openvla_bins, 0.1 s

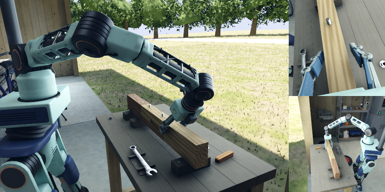R 114 131 887, -23 57 79, 91 -16 38, 73. Base. Camera 492, -4 -96 -29

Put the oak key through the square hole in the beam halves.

128 128 128 128 128 128 149 128 128 128
